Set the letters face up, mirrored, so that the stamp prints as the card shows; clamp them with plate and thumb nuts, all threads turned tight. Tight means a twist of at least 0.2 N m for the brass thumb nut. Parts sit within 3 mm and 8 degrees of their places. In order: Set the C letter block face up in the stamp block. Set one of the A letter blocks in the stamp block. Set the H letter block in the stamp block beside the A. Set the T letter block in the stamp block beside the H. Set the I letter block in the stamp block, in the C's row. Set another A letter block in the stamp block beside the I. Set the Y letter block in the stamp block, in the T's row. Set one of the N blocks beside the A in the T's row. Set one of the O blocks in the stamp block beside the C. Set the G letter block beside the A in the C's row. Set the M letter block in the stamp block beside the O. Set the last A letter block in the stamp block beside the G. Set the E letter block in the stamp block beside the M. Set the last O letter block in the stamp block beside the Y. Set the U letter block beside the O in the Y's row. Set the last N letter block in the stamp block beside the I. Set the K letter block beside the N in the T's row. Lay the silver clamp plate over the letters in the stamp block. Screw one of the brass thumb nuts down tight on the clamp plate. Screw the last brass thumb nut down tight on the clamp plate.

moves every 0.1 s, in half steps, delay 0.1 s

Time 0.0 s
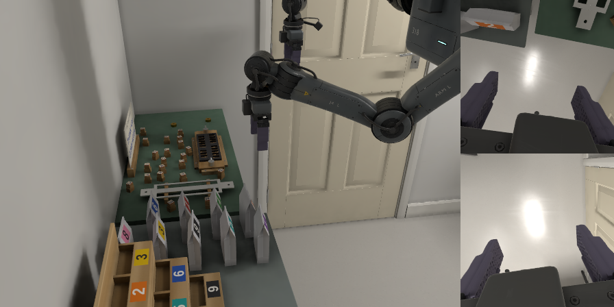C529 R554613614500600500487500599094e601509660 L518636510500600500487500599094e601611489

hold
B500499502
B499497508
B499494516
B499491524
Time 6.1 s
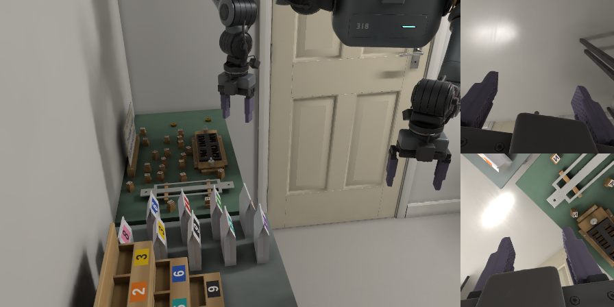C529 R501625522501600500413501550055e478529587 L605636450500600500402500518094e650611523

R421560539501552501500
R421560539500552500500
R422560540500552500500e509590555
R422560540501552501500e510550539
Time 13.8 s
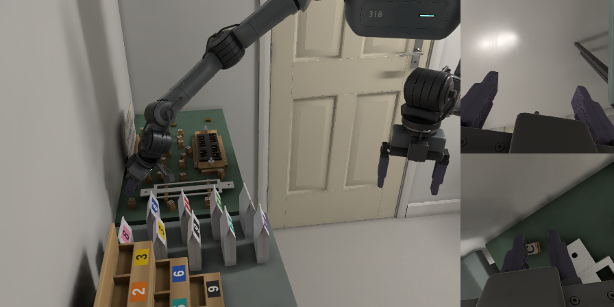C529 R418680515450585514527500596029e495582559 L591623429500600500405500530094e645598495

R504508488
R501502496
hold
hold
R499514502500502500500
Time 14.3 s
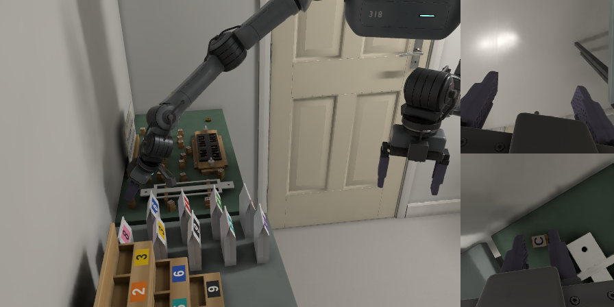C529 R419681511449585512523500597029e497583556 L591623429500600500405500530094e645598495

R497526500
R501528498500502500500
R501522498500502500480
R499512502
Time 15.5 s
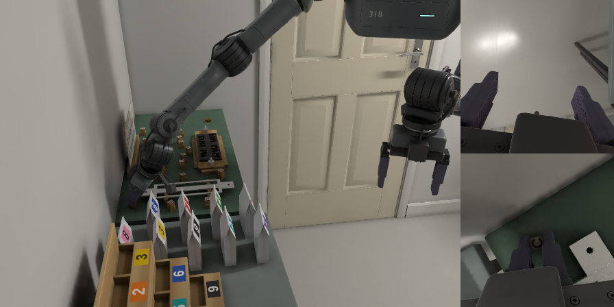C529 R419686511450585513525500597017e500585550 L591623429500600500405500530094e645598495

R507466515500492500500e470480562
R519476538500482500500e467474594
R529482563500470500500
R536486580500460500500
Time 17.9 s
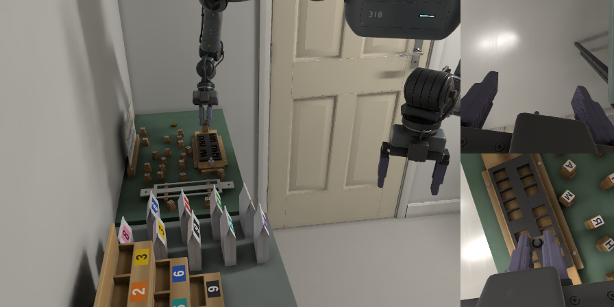C529 R474670613499585448400500503017e488550610 L591623429500600500405500530094e645599495

R520508537500482500500
R510506517
hold
hold
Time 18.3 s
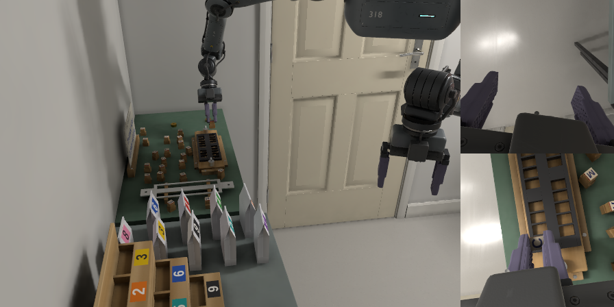C529 R479672622506585448401500487017e492555615 L591623429500600500405500530094e645599495

hold
hold
R496520499487500505500
R494538498474498513500
R503538502476500513500
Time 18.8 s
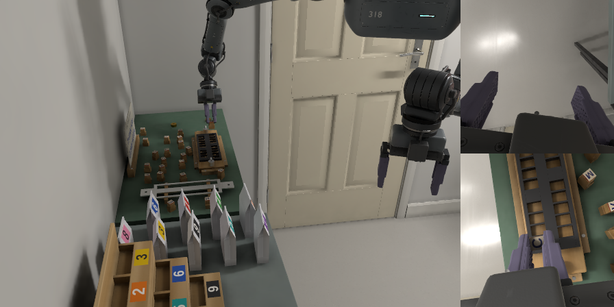C529 R478673622505583445401498487017e495559618 L591623429500600500405500530094e645599495

R504524505483502510500
R501510508
R506506512499500502500
R502506504504500498500e491486499
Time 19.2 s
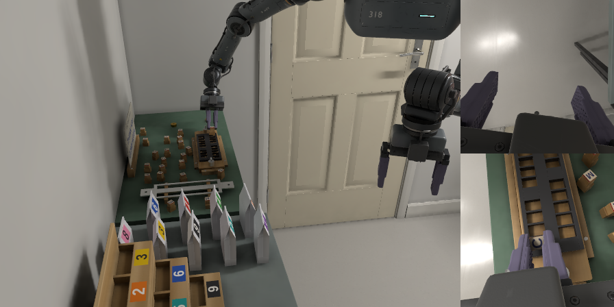C529 R479679623500575434401489488017e511574628 L591623429500600500405500530094e645599495

R500510500513500492500e458462483
R496514495524500487500
R496516492529500486500
R498514496522500493500
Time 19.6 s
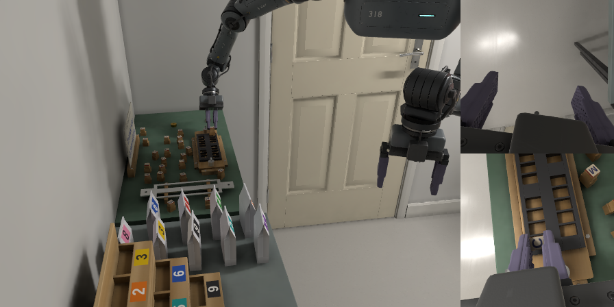C529 R478679623504580440401496487017e503568624 L591623429500600500405500530094e645598495

hold
hold
hold
R502500501500500500511
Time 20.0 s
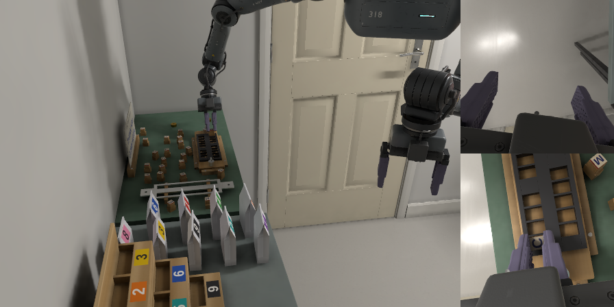C529 R478681622507585448401500487017e497563619 L591623429500600500405500530094e645599495

hold
hold
R500500500
hold
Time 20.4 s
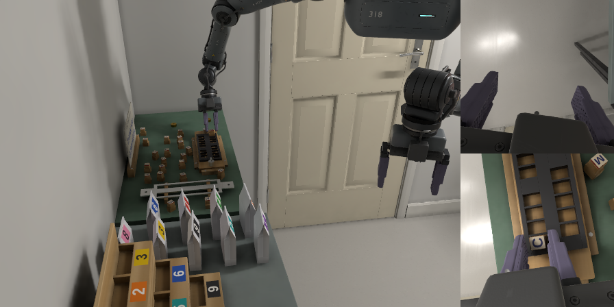C529 R478681622507585448401500487028e497563619 L591623429500600500405500530094e645598495

hold
R500496500
R500482500
R498468499501502498500
R488466489504508501500
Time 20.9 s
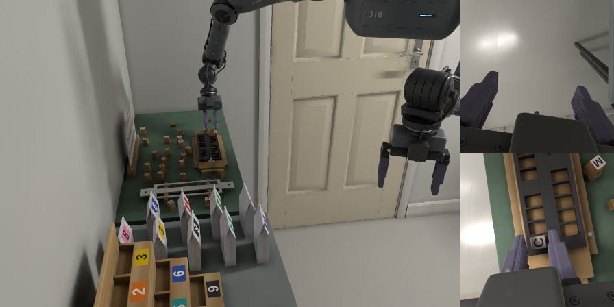C529 R478680622507585448401500487028e496561618 L591623429500600500405500530094e645599495

R481476474509520501500
R466490451518538498500
R451498431527554497500
R444504421531564495500
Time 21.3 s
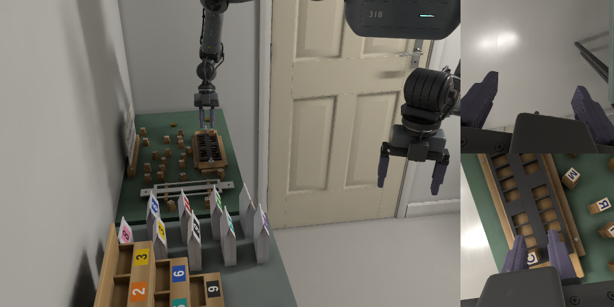C529 R472675615497590457400500509028e489550610 L591623429500600500405500530094e645599495

R448510418533568489500
R450514418530568485500
R449514420530566482500
R455516426526562481500
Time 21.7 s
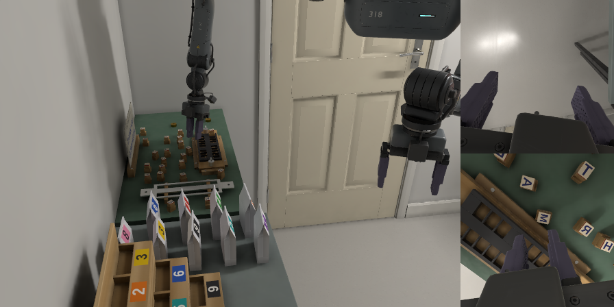C529 R462677599489597480414501552028e482536597 L591623429500600500405500530094e645599495

R462518433521556481500
R473520451514542483500
R485520472510526490500
R494512491
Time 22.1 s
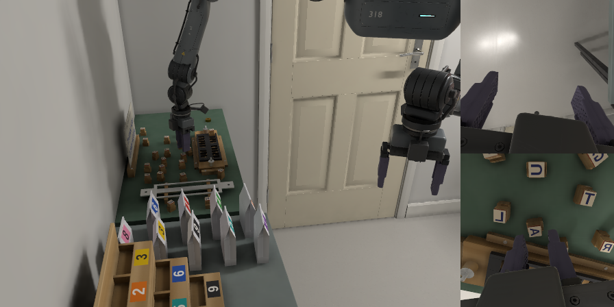C529 R453681583499600499444501583028e483540597 L591623429500600500405500530094e645599495

R498504499501502498500
R497500500
hold
R502502501
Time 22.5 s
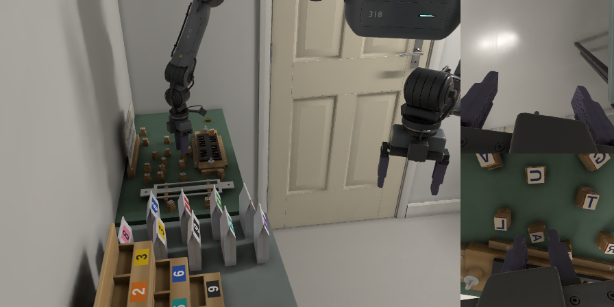C529 R453682583500600500446500584028e483544598 L591623429500600500405500530094e645598495

R500512500
R499522502500502500500
R502524501
R500518500500500500481
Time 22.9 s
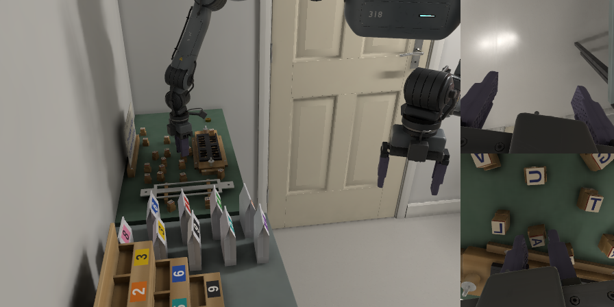C529 R453684583500600500447500585028e484547598 L591623429500600500405500530094e645599495

R500510500
hold
hold
hold
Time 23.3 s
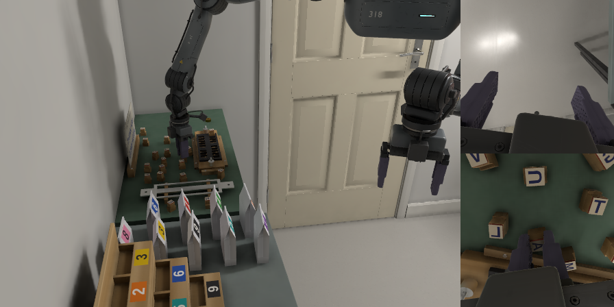C529 R453687583500600500447500585017e484550599 L591623429500600500405500530094e645598495

hold
R500498500
R498480499
R500462500
R500454503500498500500
R506456509500490500500
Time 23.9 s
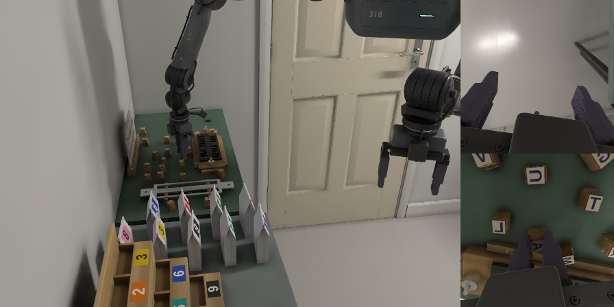C529 R453683583500600500447500585017e483545598 L591623429500600500405500530094e645599495

R517462527500464500500
R530466548500438500500
R541472566500418500500
R547478575500406500500
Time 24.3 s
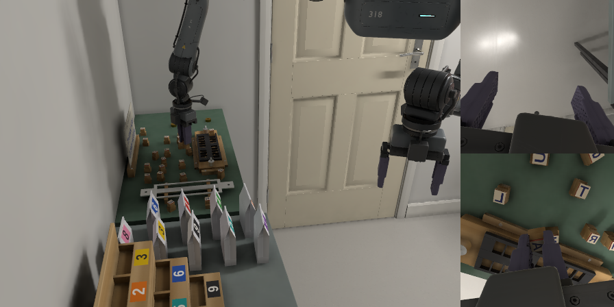C529 R456674589500600500426500568017e482532594 L591623429500600500405500530094e645599495

R547484573500406500500
R540492565500416500500
R530502548501438498500
R520510531500460500500
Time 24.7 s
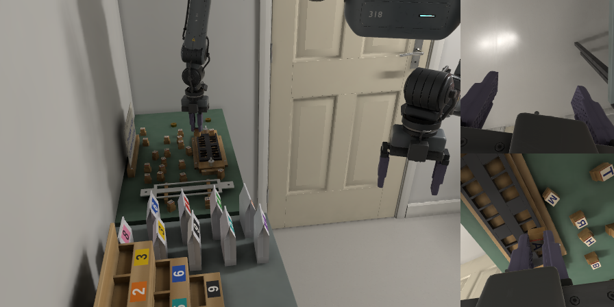C529 R466670604500600500400500506017e481527591 L591623429500600500405500530094e645599495

R510508514500480500500
hold
R498500499
hold
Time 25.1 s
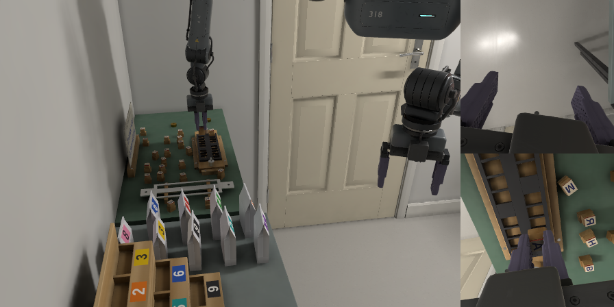C529 R469672609500600500401500487017e481529592 L591623429500600500405500530094e645598495

R500504500497500500500
R498520499485500507500
R499536502476500513500
R502536504476500513500
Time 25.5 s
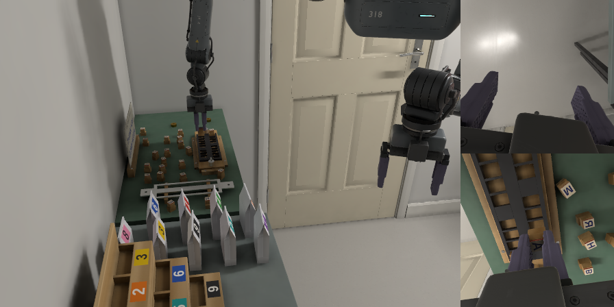C529 R468673608498600496401497487017e482531594 L591623429500600500405500530094e645598495

R502524504483500510500
R504512505
R506506509
R504506505505500496500
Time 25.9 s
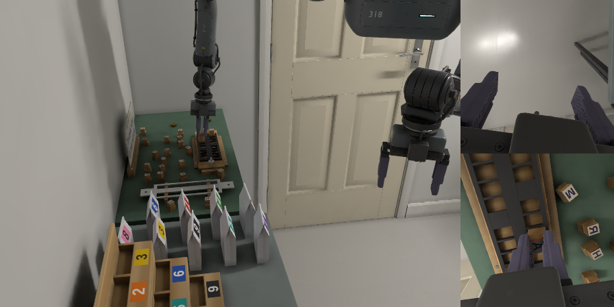C529 R469679609491598483401489488017e483539599 L591623429500600500405500530094e645598495

R502508501513500492500
R498510496523500489500
R496508492526500487500
R496504492517500490500
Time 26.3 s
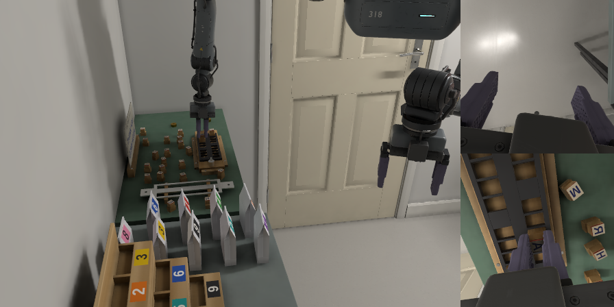C529 R469681609496600492401495487017e483538598 L591623429500600500405500530094e645599495

hold
hold
hold
hold
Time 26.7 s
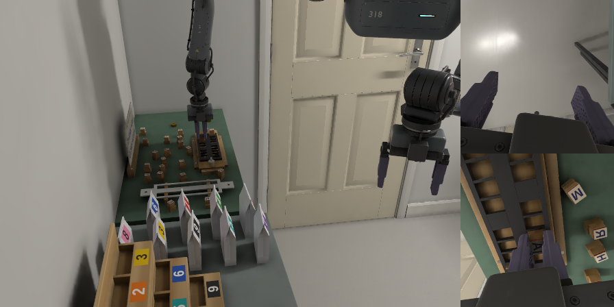C529 R469681609500600500401500487017e483538598 L591623429500600500405500530094e645599495

hold
hold
hold
R498500496500500500511
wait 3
R500500500
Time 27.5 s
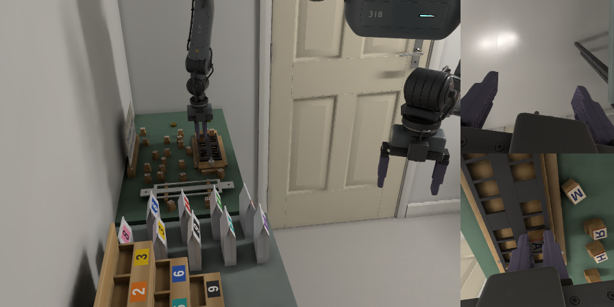C529 R468681608500600500401500487024e483538597 L591623429500600500405500530094e645599495

hold
R502492501
R502476501
R492468504500498500500
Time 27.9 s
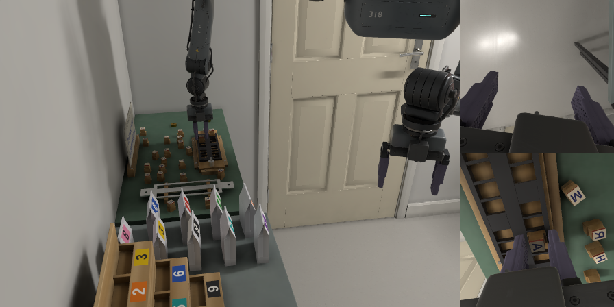C529 R468681608500600500401500487028e482537597 L591623429500600500405500530094e645599495

R479474512500492500500
R459488523500482500500
R436502535500470500500
R425512540500466500500
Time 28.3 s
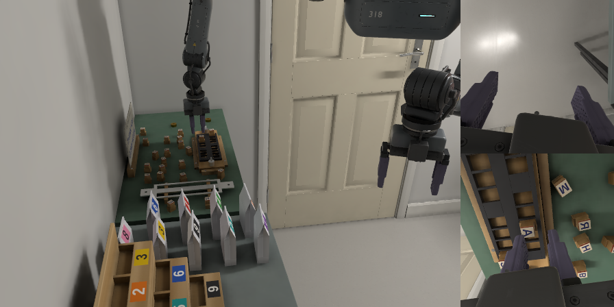C529 R464676611500600500402500480028e482533595 L591623429500600500405500530094e645599495

R425520540500466500500
R439524530500472500500
R460524521500482500500
R480518510
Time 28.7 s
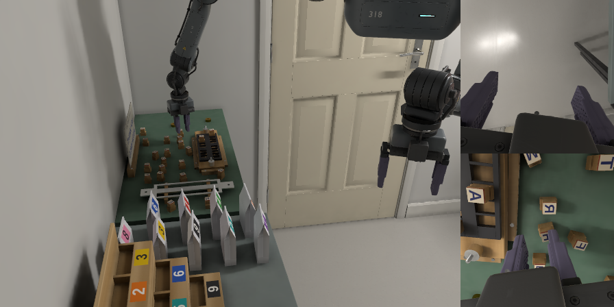C529 R448679619501600500410501457028e484543601 L591623429500600500405500530094e645599495

R492510504
R497502500500498503500
hold
R502500501500500500500
